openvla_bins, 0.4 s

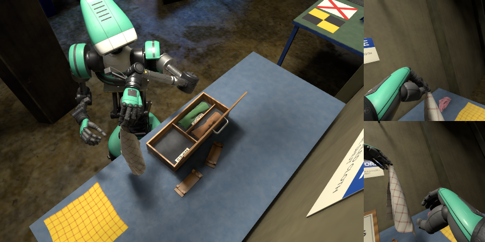R -395 76 1144, 86 51 -2, -21 33 -92, 35, tips 15 22 124, 21 72 125, 4 72 125, -13 73 122, -28 74 109. L -228 7 896, -27 94 22, -29 -29 91, 0, tips 13 -52 122, 23 -48 125, 6 -54 126, -13 -47 122, -27 -49 110. Base. Camera 2069, 2 -57 -82

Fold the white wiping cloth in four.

146 139 135 160 152 126 93 128 128 128 128 128 128 128 128 128 128 128 128 128 128 128 126 146 123 138 98 118 0 128 128 128 128 128 128 128 128 128 128 128 128 128 128 128 128 128 128
